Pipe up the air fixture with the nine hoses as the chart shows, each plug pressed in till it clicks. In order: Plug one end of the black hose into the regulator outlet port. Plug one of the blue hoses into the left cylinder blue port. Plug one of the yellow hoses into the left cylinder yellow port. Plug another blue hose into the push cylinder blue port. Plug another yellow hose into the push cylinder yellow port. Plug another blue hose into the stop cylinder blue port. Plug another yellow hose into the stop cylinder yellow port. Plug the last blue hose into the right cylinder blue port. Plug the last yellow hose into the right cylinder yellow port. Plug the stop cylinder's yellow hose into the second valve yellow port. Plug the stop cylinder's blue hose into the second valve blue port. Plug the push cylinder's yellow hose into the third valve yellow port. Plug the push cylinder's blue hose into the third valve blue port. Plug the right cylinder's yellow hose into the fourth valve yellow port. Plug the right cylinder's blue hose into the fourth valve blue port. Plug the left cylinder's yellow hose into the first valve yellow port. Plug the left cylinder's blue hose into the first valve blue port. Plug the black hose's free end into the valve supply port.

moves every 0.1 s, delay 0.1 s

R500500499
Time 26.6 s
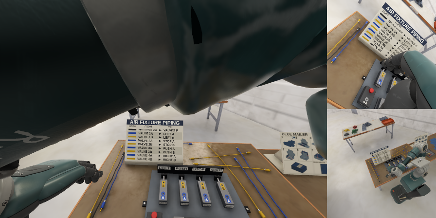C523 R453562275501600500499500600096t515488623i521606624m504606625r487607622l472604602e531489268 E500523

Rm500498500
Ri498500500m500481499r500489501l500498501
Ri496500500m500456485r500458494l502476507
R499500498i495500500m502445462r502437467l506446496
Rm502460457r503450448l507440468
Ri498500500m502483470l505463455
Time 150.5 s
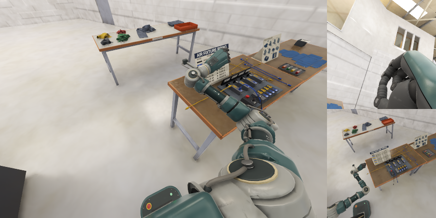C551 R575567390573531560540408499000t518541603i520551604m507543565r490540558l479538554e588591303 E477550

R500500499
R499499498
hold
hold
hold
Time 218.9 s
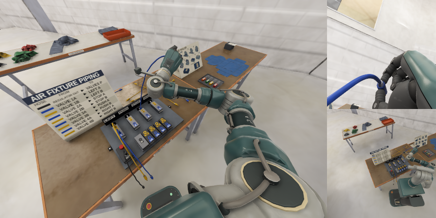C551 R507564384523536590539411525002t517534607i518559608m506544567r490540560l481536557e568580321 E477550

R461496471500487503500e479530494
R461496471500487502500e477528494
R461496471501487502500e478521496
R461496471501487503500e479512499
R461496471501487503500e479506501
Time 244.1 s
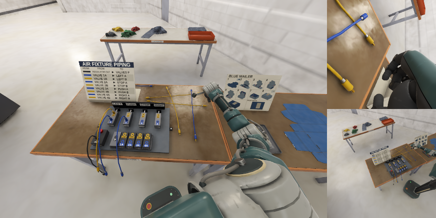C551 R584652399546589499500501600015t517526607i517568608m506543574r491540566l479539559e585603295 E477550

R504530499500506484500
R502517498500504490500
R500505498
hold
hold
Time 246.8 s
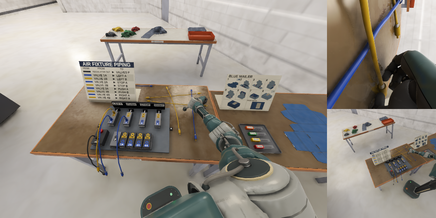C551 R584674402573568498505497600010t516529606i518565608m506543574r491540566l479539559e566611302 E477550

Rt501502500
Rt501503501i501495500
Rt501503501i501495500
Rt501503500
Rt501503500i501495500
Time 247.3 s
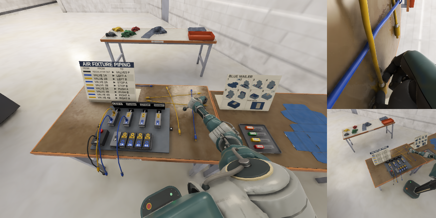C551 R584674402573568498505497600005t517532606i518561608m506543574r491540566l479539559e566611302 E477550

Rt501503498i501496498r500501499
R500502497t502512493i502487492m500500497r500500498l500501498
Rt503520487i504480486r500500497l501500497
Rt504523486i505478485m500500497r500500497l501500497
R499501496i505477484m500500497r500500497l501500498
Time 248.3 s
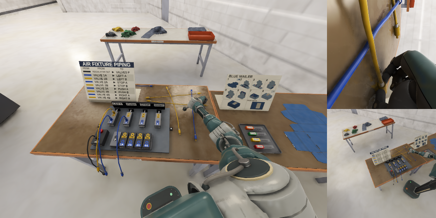C551 R584674401573568498505497600002t517534606i519559608m506544567r490540560l480538555e566611301 E477550

hold
hold
hold
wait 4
R502492497499500500500
R503482496499500501500
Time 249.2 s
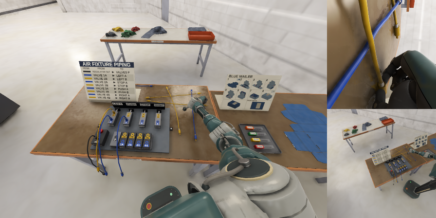C551 R584673401573568498505498600002t517534606i518559608m506543566r490540560l480537555e566611301 E477550

R503469497503500503500
R501463496508501504500
R499462497512501504500
R496466498515502503500
R494469499516502503500
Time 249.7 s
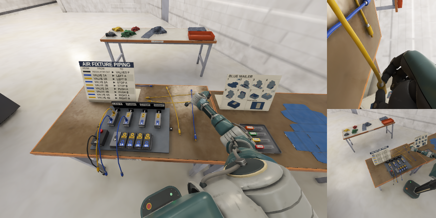C551 R584657400569572506506485599002t517534607i518559609m506543566r490540560l480537555e576610296 E477550

R494471499517502503500
R495471499517502502500e509499492
R495472499517502502500
R494472499517502502500
R493474498517502502500
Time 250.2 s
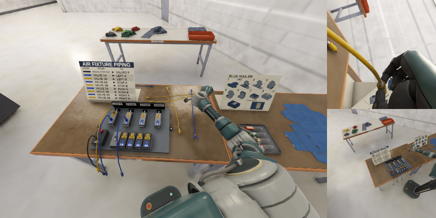C551 R581642401565571527512456589002t517534607i518559609m506543566r490540560l480537555e581610290 E477550

R493475498517503502500
R493476498517504501500
R492477498517504500500
R492478498517504500500
R492478498516504500500
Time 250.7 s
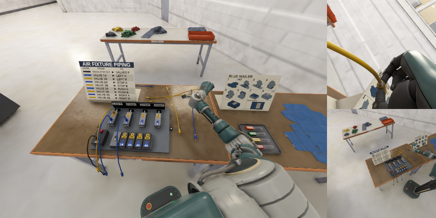C551 R578629402566561544518431570002t517534607i518559609m506543566r490540560l480537555e580613288 E477550

R493477498516504500500
R493478498517504500500e491502505
R492478498517505500500e490501507
R492478498517505501500
R492478498517504501500
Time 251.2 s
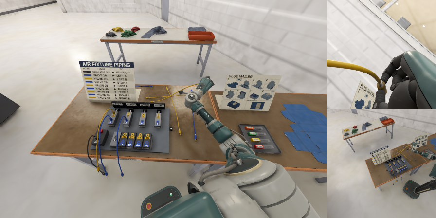C551 R574616402569547555524413544002t517534607i518559609m506543566r490540560l480537555e575615289 E477550

R493477498517504500500
R492475499516504500500
R490468501515502502500
R489460502514499504500
R488454503512495505500
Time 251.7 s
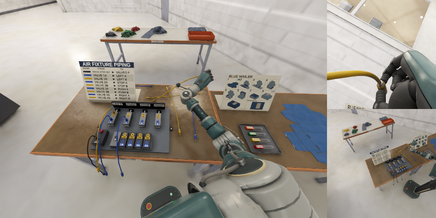C551 R570601402571531563528405515002t516534607i518559609m506543566r490540560l480537555e569616293 E477550

R488453503509493505500
R488452504507492505500e503490511
R486453502505492506500e502489511
R478458496504490505500e501493508
R469466489504488504500e499498503
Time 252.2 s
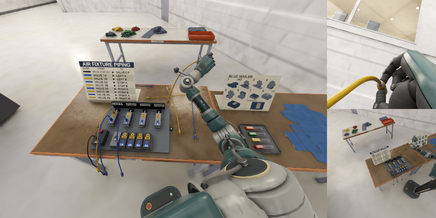C551 R562576405558529576537407506002t516534607i519559609m506543566r490540560l480537555e569612299 E477550

R462478482502488504500e498504498
R459488477501488503500e497506495
R458494475500488502500
R458495475499488502500
R458496475499488502500
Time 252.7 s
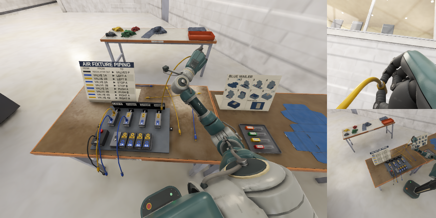C551 R541568395538530587540410513002t516534607i519559609m506543566r490540560l480537555e567614298 E477550

R458495475500488502500e493506496
R458495475500489502500e492505498
R459495475499489501500
R458495475499488502500
R458495475500488502500
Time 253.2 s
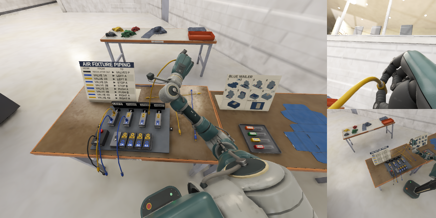C551 R518566382518532593539411523002t516534607i519559609m506543566r490540560l480537555e562618296 E477550

R458495475500488502500e485505500
R458495475499489502500e485504502
R459496475499489502500e482504501
R458496475499488502500e481505500
R458495475499488502500e480504500
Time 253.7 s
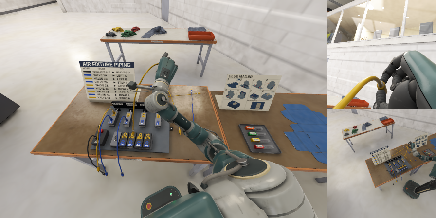C551 R496564369496534594537413533002t516534607i519559609m506543566r490540560l480537555e552621296 E477550

R458495475499488502500e478503500
R458496475500488502500e478503500
R459496475500489502500e478503500
R462496477499489501500e478501500
R466496479499490501500e481501499
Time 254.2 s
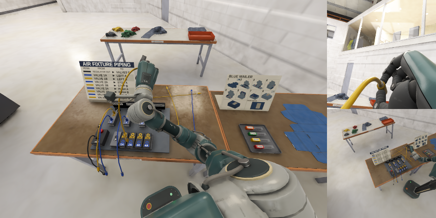C551 R473561356475534591532414541002t516534607i519559609m506543566r490540560l480537555e540623296 E477550

R471497482500492502500e484500499
R476497485500493502500e487499500
R481497488500494501500e494495507
R486498491499496500500e499491512
R491499494499498500500e501493510
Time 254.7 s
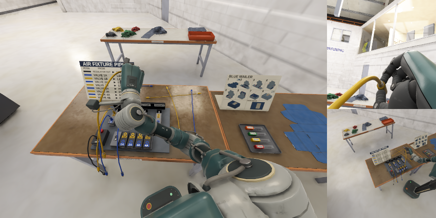C551 R460559348463534587528415545002t516534607i519559609m506543566r490540560l480537555e532622297 E477550

R494499496500498500500e500497503
R497499497
hold
hold
hold
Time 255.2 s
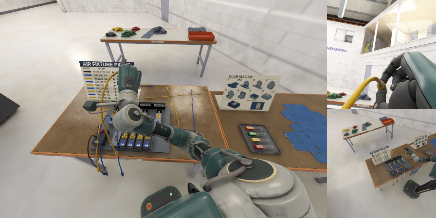C551 R458560347461534586527415546002t516534607i519559609m506543566r490540560l480537555e532621299 E477550

R499500498
hold
hold
hold
B499498506
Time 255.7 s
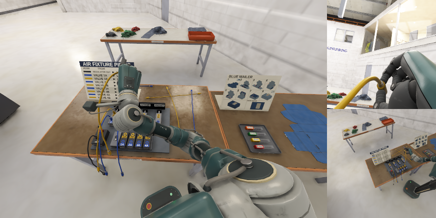C551 R457560347461534586527415546002t516534607i519559609m506543566r490540560l480537555e532621298 E477550

B496493521
B492487539
B490484548
B491485544
B494490529
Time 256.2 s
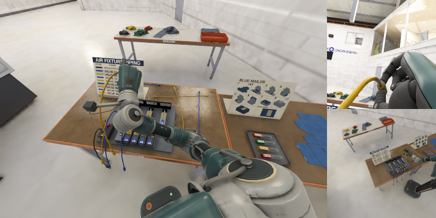C551 R458560347461534586527415546002t516534607i519559609m506543566r490540560l480537555e532621298 E477550

hold
hold
hold
hold
hold
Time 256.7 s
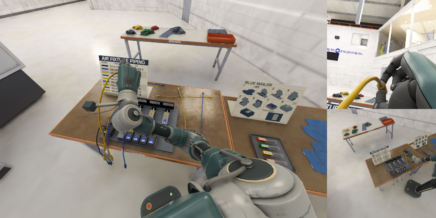C551 R457560347461534586527415546002t516534607i519559609m506543566r490540560l480537555e532621298 E477550

hold
hold
hold
hold
hold
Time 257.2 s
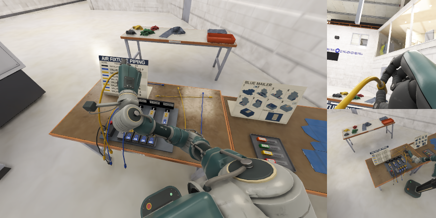C551 R457560347461534586527415546002t516534607i519559609m506543566r490540560l480537555e532621298 E477550

hold
hold
hold
hold
hold
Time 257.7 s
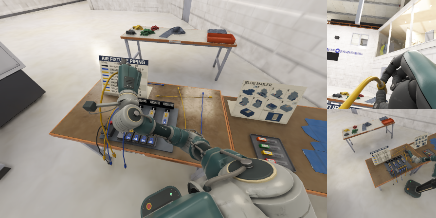C551 R457560347461534586527415546002t516534607i519559609m506543566r490540560l480537555e532621298 E477550

hold
hold
hold
hold
hold
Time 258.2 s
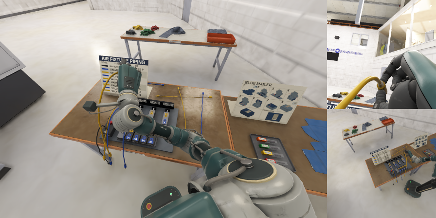C551 R457560347461534586527415546002t516534607i519559609m506543566r490540560l480537555e532621298 E477550

hold
hold
hold
hold
hold
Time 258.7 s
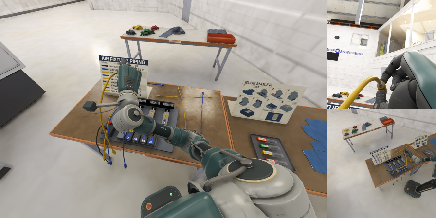C551 R457560347461534586527415546002t516534607i519559609m506543566r490540560l480537555e532621298 E477550

hold
hold
hold
hold
hold
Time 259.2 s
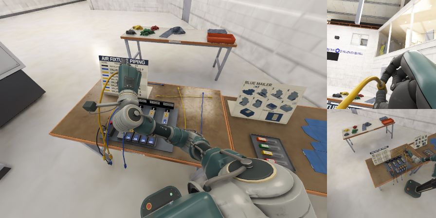C551 R457560347461534586527415546002t516534607i519559609m506543566r490540560l480537555e532621298 E477550

hold
hold
hold
hold
hold
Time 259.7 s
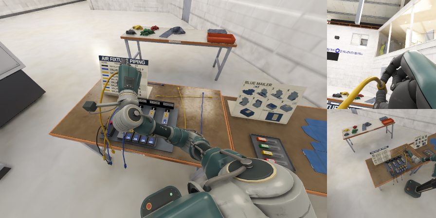C551 R457560347461534586527415546002t516534607i519559609m506543566r490540560l480537555e532621298 E477550

hold
hold
hold
hold
hold
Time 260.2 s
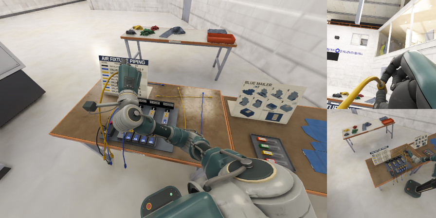C551 R457560347461534586527415546002t516534607i519559609m506543566r490540560l480537555e532621298 E477550

hold
hold
hold
hold
hold
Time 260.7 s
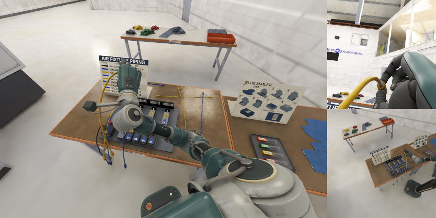C551 R457560347461534586527415546002t516534607i519559609m506543566r490540560l480537555e532621298 E477550

hold
R492505498499498500500
R484510498499496501500
R476516499499494502500
R471521500498492502500
R467525499497491502500e497503496
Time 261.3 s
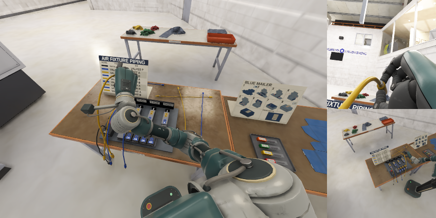C551 R451564347456535583526416548002t516534607i519559609m506543566r490540560l480537555e530622297 E477550

R466529498496491502500e497503496
R470535498495492502500e498505492
R477540497494494502500e501508487
R487544496493496503500e505510484
R494546496492498502500e508510483
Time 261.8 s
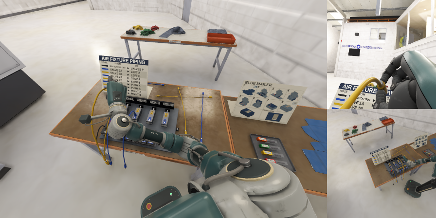C551 R435581346444539573521421558002t516534607i519559609m506543566r490540560l480537555e529625292 E477550

R498547496491499502500e509510483
R499547496490500502500e509509484
R502547499489500502500e509507487
R506545505487499502500
R511538512485499502500
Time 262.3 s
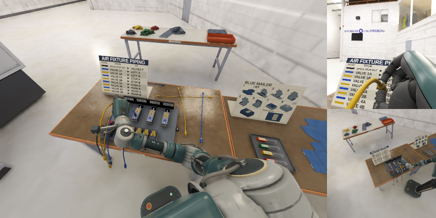C551 R433607345440548564523434571002t516534607i519559609m506543566r490540560l480537555e534630284 E477550

R515530518484499502500
R517524522483499503500
R518521523483498503500e516493513
R519520523484498502500e518491516
R520521524484499502500e517490515
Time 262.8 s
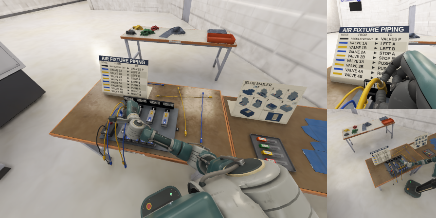C551 R441624355436562546523459588002t516534607i519559609m506543566r490540560l480537555e542629285 E477550

R522525524484499503500e518490514
R523528524484498503500
R524528522486498502500
R522526518489499502500
R518523514492499501500
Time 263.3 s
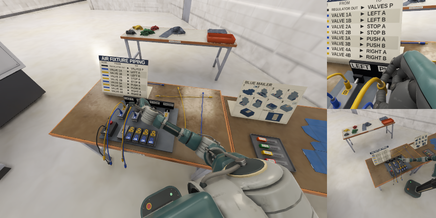C551 R452639368432569525521487597002t516534607i519559609m506543566r490540560l480537555e552624291 E477550

R515519511494499501500
R511514509495499501500
R508511506496499501500
R505507503497500500500
R503504501
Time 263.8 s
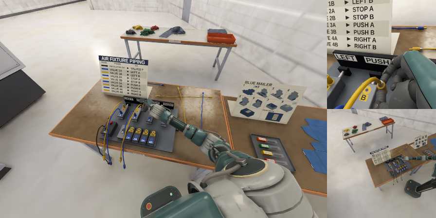C551 R459649374430570515519499598002t516534607i518559609m506543566r490540560l480537555e556621294 E477550

hold
R500500499
hold
hold
hold
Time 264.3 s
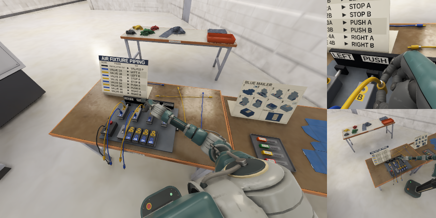C551 R460650374431571514520500598002t516534607i518559609m506543566r490540560l480537555e557621294 E477550

hold
hold
R483503505498499501500
R468506512497500502500e469497515
R466506513497500502500
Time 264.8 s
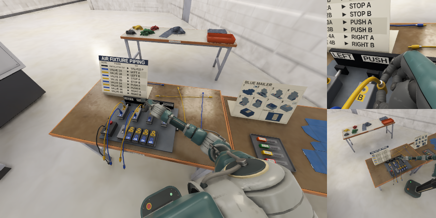C551 R458651376430570513519501598002t516534607i518559609m506543566r490540560l480537555e554621295 E477550

R475506509497500501500
R487503503
hold
hold
R500500499
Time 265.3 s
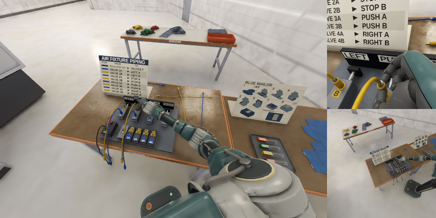C551 R447653379429569510519505598002t516534606i519559609m506543566r490540560l480537555e544620299 E477550

hold
hold
hold
hold
R500500498501500500500
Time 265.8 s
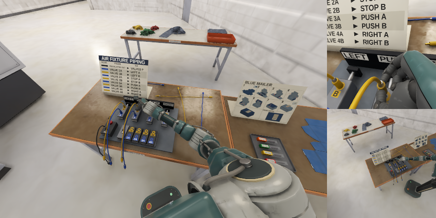C551 R447654380429570510519505598002t516534607i519559609m506543566r490540560l480537555e543620299 E477550

R499504498502500500500
R498506498
R499506498
R499506498
R500506498
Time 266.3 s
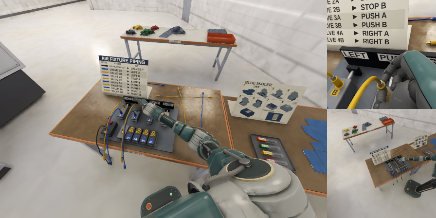C551 R447656380429569511519503598002t516534606i519559609m506543566r490540560l480537555e543621298 E477550

R500507499
R500507498
R500506498
R500504498
R500505498
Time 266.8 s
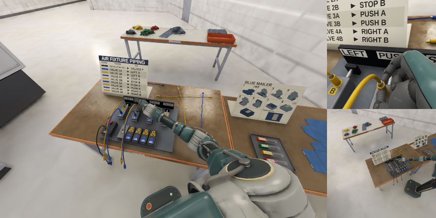C551 R447657380429569512519503598002t516534606i519559609m506543566r490540560l480537555e542621298 E477550

R500506498
hold
R500506498
R500507498
hold
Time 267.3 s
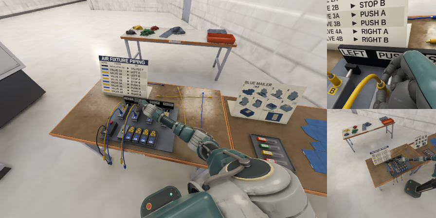C551 R447657380428569512519503598002t516534606i519559609m506543566r490540560l480537555e542621298 E477550

hold
hold
R500509497500500500500
R500512497501500500500
R500514497
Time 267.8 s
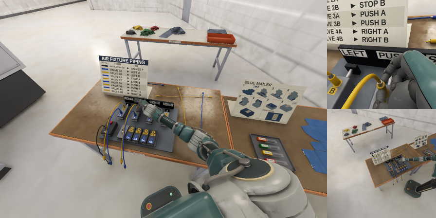C551 R447658380428568512519503598002t517534606i519559609m506543566r490540560l480537555e542621298 E477550

R500516497
R500518497
R500517497
R500517497
R500519497
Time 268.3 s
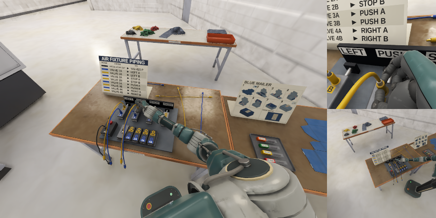C551 R446660381427568513519501598002t519534606i519559608m506543566r490540560l480537555e541622298 E477550

R500520497
R500521497
hold
R500520497
hold
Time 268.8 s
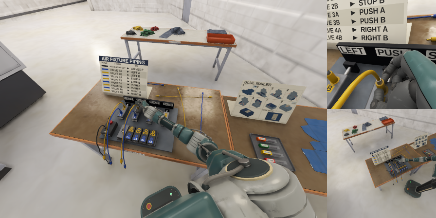C551 R446661381428568513519501598002t521534605i519558608m506543566r490540560l480537555e540622297 E477550

hold
R500511496t499514493i502486492l500500501
R500506496t500501500i500498500l500500501
R500505496t500499500i499500500l501500500
R499504497t499498500i499501500l501500500
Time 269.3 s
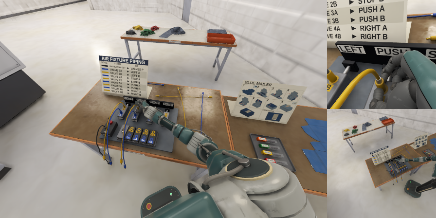C551 R447661380428568513519501598002t522534605i520559608m506543566r490540560l480537556e541622297 E477550

R500502497t499497500i499502500
R502501497t500497500i500503500
R508499496t499493501i499509500m500500503r500500502l500501501
R515495495t497495501i498509500m500500505l500500501
R523482494i498508501m500500506r500500502l500500501
